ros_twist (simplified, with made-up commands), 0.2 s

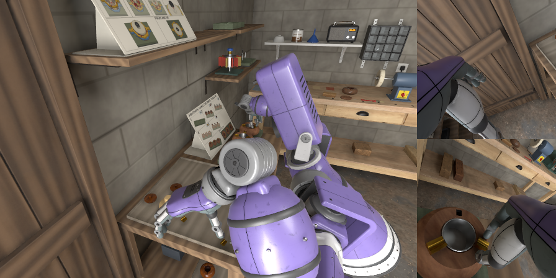R 268 -712 944, -2 -2 -100, -65 -76 3, 12, tips 15 28 124, 15 66 125, 6 43 73, -10 41 65. L 370 350 1202, 0 0 -100, -100 0 0, 96, tips 15 12 123, 21 -106 124, 4 -106 125, -13 -107 122. Base. Camera 258 654 1592, 20 -85 -49, -98 -22 -2

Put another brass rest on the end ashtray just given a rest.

right_twist: {linear: {x: 0.000, y: 0.000, z: 0.020}, angular: {x: 0.00, y: 0.00, z: 0.00}}
right_gripper: {position: 0.012}
right_thumb: {thumb_x: 0.000, thumb_y: 0.000, thumb_z: 0.000}
right_index: {index_x: 0.000, index_y: 0.000, index_z: 0.000}
right_middle: {middle_x: 0.000, middle_y: 0.000, middle_z: 0.000}
right_ring: {ring_x: 0.000, ring_y: 0.000, ring_z: 0.000}
left_twist: {linear: {x: 0.000, y: 0.000, z: 0.000}, angular: {x: 0.00, y: 0.00, z: 0.00}}
left_gripper: {position: 0.096}
left_thumb: {thumb_x: 0.000, thumb_y: 0.000, thumb_z: 0.000}
left_index: {index_x: 0.000, index_y: 0.000, index_z: 0.000}
left_middle: {middle_x: 0.000, middle_y: 0.000, middle_z: 0.000}
left_ring: {ring_x: 0.000, ring_y: 0.000, ring_z: 0.000}
cmd_vel: {linear: {x: 0.000, y: 0.000}, angular: {z: 0.00}}
